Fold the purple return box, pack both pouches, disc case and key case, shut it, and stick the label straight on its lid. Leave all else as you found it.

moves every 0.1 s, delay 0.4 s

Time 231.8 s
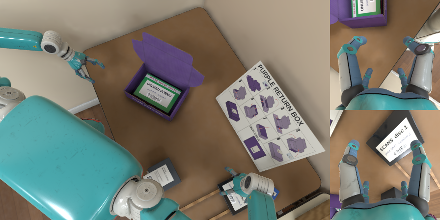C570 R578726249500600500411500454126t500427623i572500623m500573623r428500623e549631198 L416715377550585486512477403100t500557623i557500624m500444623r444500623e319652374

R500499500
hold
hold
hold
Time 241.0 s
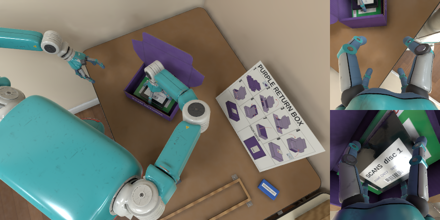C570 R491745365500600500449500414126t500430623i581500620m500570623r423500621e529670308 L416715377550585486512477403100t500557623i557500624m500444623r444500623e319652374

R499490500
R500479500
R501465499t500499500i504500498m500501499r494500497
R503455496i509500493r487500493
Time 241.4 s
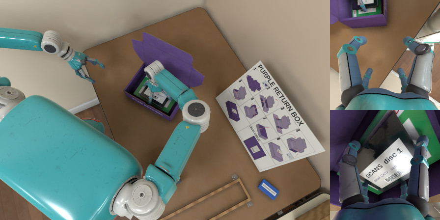C570 R491745365500600500449500414126t500429623i583500619m500571624r423500621e529670308 L416715377550585486512477403100t500557623i557500624m500444623r444500623e319652374

R513459486500501500500t500499500i507500495r486500492e521472488
R525470476t500499500i507500495m500502499r490500493
R534485469500501500500i506500495r495500496
R538496465500502500500i505500496r497500497
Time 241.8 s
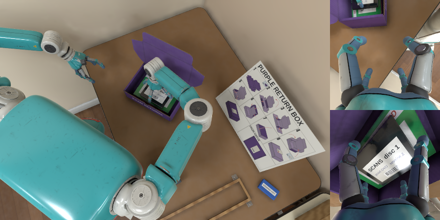C570 R491737365500600500449500414126t500429623i584500618m500571624r422500620e531665307 L416715377550585486512477403100t500557623i557500624m500444623r444500623e319652374

R539500463499502500500r495500495
R538500464i503500497r497500497
R538501465500501500500r494500495
R538501464500502500500
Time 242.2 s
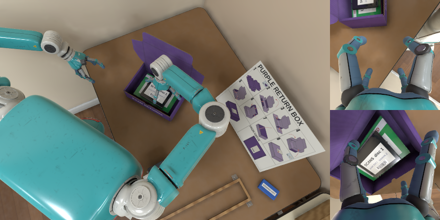C570 R501724356500600501448500415126t500427623i593500612m500572623r409500613e543655299 L416715377550585486512477403100t500557623i557500624m500444623r444500623e319652374

R538500464i503500497r497500497
R538500465499501500500r498500498
R538501465499502500500i503500497
R538500465500502500500i503500497r498500498
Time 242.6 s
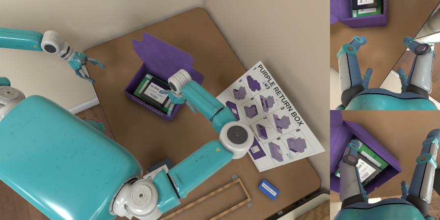C570 R516725343500600500446500416126t500428623i595500610m500573623r408500612e556654282 L416715377550585486512477403100t500557623i557500624m500444623r444500623e319652374

R538500464r497500497e507489457
R537501464500501500500
R537500465500502500500
R538500465500502500500
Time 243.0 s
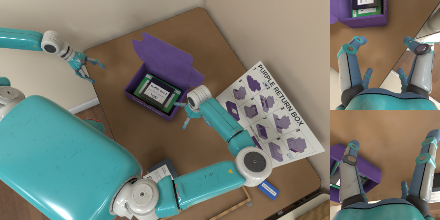C570 R535726325500600500444500417126t500428623i594500611m500573623r406500610e565652262 L416715377550585486512477403100t500557623i557500624m500444623r444500623e319652374

R538500465499502500500
R538500465
R538500465500501500500
R538501464500502500500
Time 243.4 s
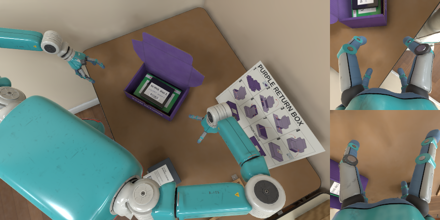C570 R552726309500600500442500419126t500428623i594500611m500573623r406500610e567647243 L416715377550585486512477403100t500557623i557500624m500444623r444500623e319652374

R538501464
R538500465500502500500
R538500465e494492484
R537501465500501500500
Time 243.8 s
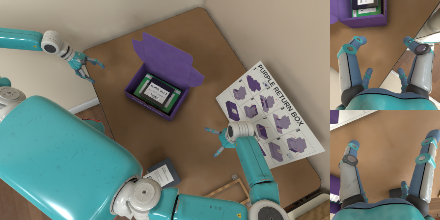C570 R569727294500600500440499420126t500428623i594500611m500573623r406500610e565644227 L416715377550585486512477403100t500557623i557500624m500444623r444500623e319652374

R538500465500502500500
R538501464
R538501465500501499500
R538500465500502499500
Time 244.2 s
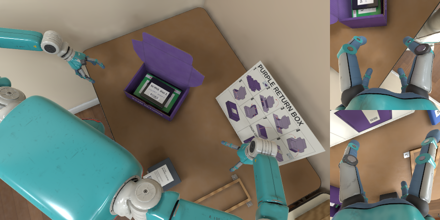C570 R586727278499600500438499422126t500428623i594500611m500573623r406500610e562642218 L416715377550585486512477403100t500557623i557500624m500444623r444500623e319652374

R537500465
R535501467500501500500
R528500475500501500500
R518499484
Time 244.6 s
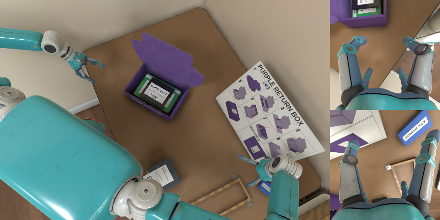C570 R603728262500600500436500423126t500428623i594500611m500573623r406500610e561641214 L416715377550585486512477403100t500557623i557500624m500444623r444500623e319652374

R508499491
R502499497
hold
hold
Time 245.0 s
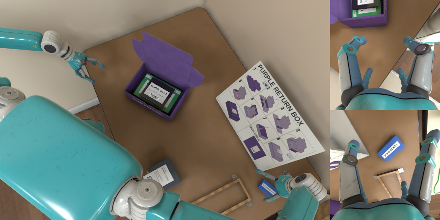C570 R618729249499600500435500424126t500428623i594500611m500573623r406500610e562645215 L416715377550585486512477403100t500557623i557500624m500444623r444500623e319652374

Ri502500498r498500498
Ri497500503r504500503
Ri488500508r512500508
Ri482500510r518500510
Ri483500509r515500508
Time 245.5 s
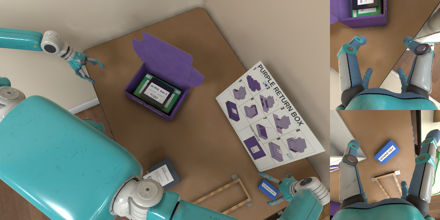C570 R621729246500600500435500424126t500428623i594500611m500573623r406500610e562645216 L416715377550585486512477403100t500557623i557500624m500444623r444500623e319652374

Ri490500505
hold
hold
hold
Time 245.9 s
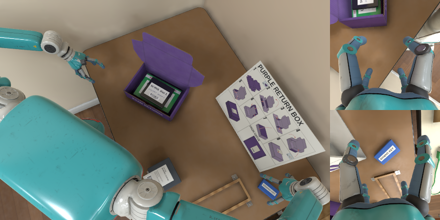C570 R621729247500600500435500424126t500428623i580500620m500573623r421500621e562645216 L416715377550585486512477403100t500557623i557500624m500444623r444500623e319652374

R500506499t500508500i491500500m500491500r509500500
R501514499t500512500i488500500m500488500r512500500
R501527498i490500500r510500500
R501535497t500502501i497500501m500496501r502500501
R501533497t500497500i498500500m500499500r501500500
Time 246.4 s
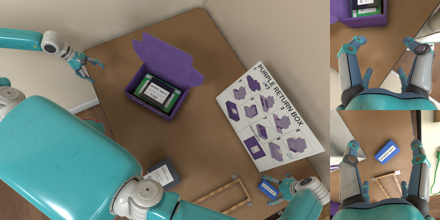C570 R621729247500600500435500424126t500428623i573500623m500573623r427500623e562645216 L416715377550585486512477403100t500557623i557500624m500444623r444500623e319652374

R500525498t500500499r501500499
R500518499t500502499i499500499
R500512500t500503500i497500500m500495500r502500500
R500508500t500510501i487500501m500486501r512500501
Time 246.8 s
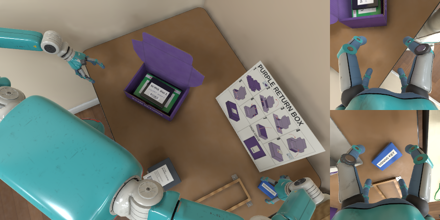C570 R621738246500600500435499424109t500439623i561500624m500561623r439500624e564651219 L416715377550585486512477403100t500557623i557500624m500444623r444500623e319652374

R500504500t500501500i501500500m500501500r500500499
R499501500r497500499
hold
Ri503500499
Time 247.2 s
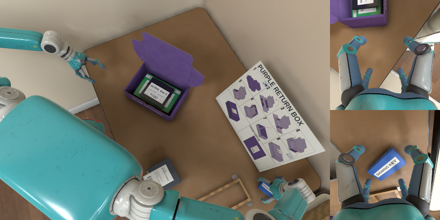C570 R621749245500600500435500424107t500439623i559500623m500559623r440500623e565657222 L416715377550585486512477403100t500557623i557500624m500444623r444500623e319652374

hold
Rt500506500i497500500m500497500r504500500
Rt500514500i489500500m500489500r512500500
Ri488500500r512500500
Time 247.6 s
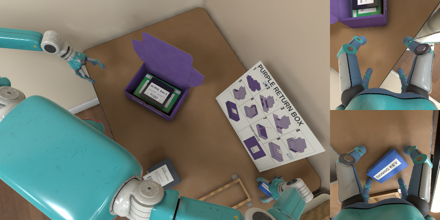C570 R621751246500600500435500424105t500440623i559500624m500559624r441500623e565658222 L416715377550585486512477403100t500557623i557500624m500444623r444500623e319652374

Rt500507500i489500500m500489500r512500500
Rt500503500i489500500m500489500r510500500
Rt500502500i500500499m500495500r501500500
Rt500504500i501500500m500495500
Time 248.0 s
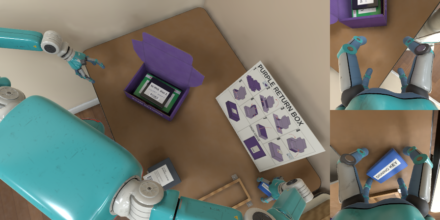C570 R621751245500600500435500424096t500446623i556500623m500556624r445500623e565658222 L416715377550585486512477403100t500557623i557500624m500444623r444500623e319652374

Rt500495500i498500500m500498500r503500500
Rt500499500i489500500m500491499r510500500
Rt500506499i481500498m500484497r518500498
Rt500512499i476500496m500481495r523500496
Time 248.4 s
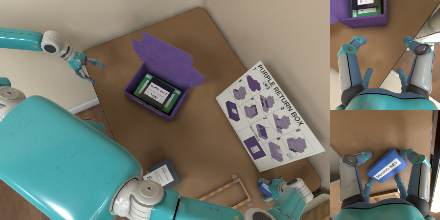C570 R621751245500600500435500424076t500455623i549500623m500544624r452500623e565658222 L416715377550585486512477403100t500557623i557500624m500444623r444500623e319652374

hold
Rm500490497
Rt500497501i493500500m500509502r506500500
Ri491500500m500511502r507500500
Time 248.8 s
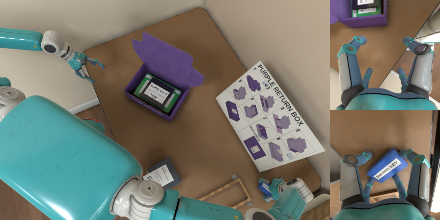C570 R621751245500600500435500424062t500458623i547500623m500533622r454500623e565658222 L416715377550585486512477403100t500557623i557500624m500444623r444500623e319652374

Ri490500500m500512502r509500500
Ri488500499m500505500r510500499
Ri487500499m500500499r512500499
Ri486500499r513500499
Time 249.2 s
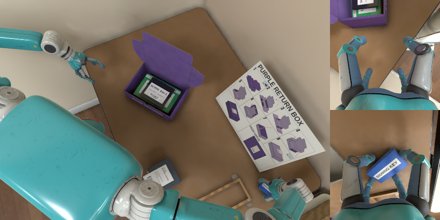C570 R621751245500600500435500424056t500463623i547500623m500533622r454500623e565658222 L416715377550585486512477403100t500557623i557500624m500444623r444500623e319652374

Ri485500499m500498500r514500499
R500496500i483500498r515500498
R500490499i482500498r517500498
R500477499i481500498r518500498
R499465500i480500497r519500497e497476493
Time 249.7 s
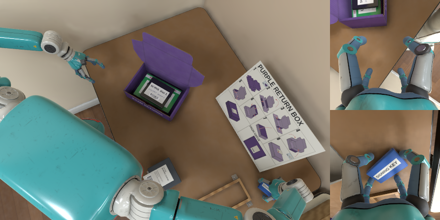C570 R621751245500600500435500424068t500460623i547500623m500541623r453500623e565658222 L416715377550585486512477403100t500557623i557500624m500444623r444500623e319652374

R496455502i479500497r520500497
R491452507i478500497r522500497
R480463517i477500496r523500497
R469476527500499500500i476500496r524500496
